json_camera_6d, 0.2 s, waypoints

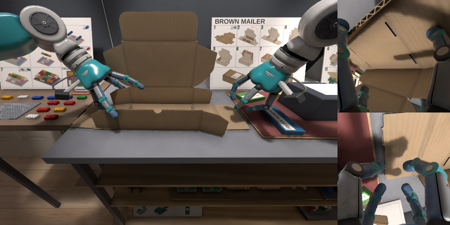R 223 -30 376, -25 60 76, -65 -69 33, 41, tips 0 -27 123, 27 0 123, 0 27 123, -27 0 123. L -141 -35 371, 58 66 48, -81 54 23, 126, tips 0 66 124, 80 0 120, 0 -74 123, -76 0 121. Base. Head 0 36. Camera 240, 0 -81 -58
{"right": {"position": [0.223, -0.030, 0.376], "rotation": [-0.716, 0.414, -0.563, -0.651, -0.686, 0.325], "gripper": 0.041, "thumb": [0.000, -0.027, 0.123], "index": [0.027, 0.000, 0.123], "middle": [0.000, 0.027, 0.123], "ring": [-0.027, 0.000, 0.123]}, "left": {"position": [-0.141, -0.035, 0.371], "rotation": [0.109, 0.520, -0.847, -0.810, 0.541, 0.228], "gripper": 0.126, "thumb": [0.000, 0.066, 0.124], "index": [0.080, 0.000, 0.120], "middle": [0.000, -0.074, 0.123], "ring": [-0.076, 0.000, 0.121]}, "base": [0.000, 0.000, 0.000], "head": [0.001, 0.620]}

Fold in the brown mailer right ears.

{"right": {"position": [0.213, -0.030, 0.376], "rotation": [-0.649, 0.452, -0.612, -0.711, -0.647, 0.276], "gripper": 0.040, "thumb": [0.000, -0.026, 0.124], "index": [0.026, 0.000, 0.123], "middle": [0.000, 0.027, 0.123], "ring": [-0.027, 0.000, 0.123]}, "left": {"position": [-0.145, -0.022, 0.377], "rotation": [0.114, 0.509, -0.853, -0.792, 0.565, 0.232], "gripper": 0.126, "thumb": [0.000, 0.074, 0.122], "index": [0.073, 0.000, 0.122], "middle": [0.000, -0.073, 0.123], "ring": [-0.073, 0.000, 0.123]}, "base": [0.000, 0.000, 0.000], "head": [0.013, 0.610]}
